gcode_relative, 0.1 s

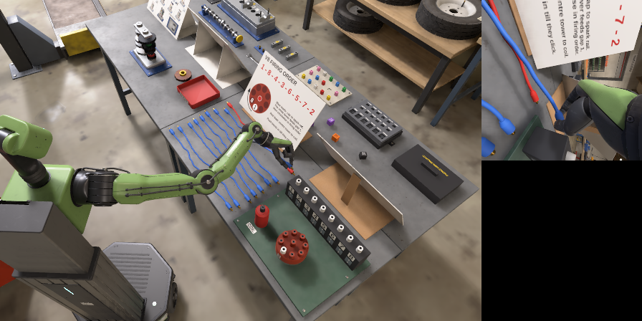R 345 -806 920, -63 -41 -66, 59 -80 -7, 3, tips 15 34 124, 16 60 125, 7 44 64, -10 42 56. Base. Camera -502 -631 2113, 58 2 -81, 3 -100 0

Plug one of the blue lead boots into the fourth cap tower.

G91 G1 X-8.3 Y-1.9 Z23.8 A2.8 B-0.1 C-0.7 S0.0
M100 (thumb) 0.0 4.5 -2.7
M100 (index) 1.0 -3.3 -2.3
M100 (middle) 0.1 1.1 -0.3
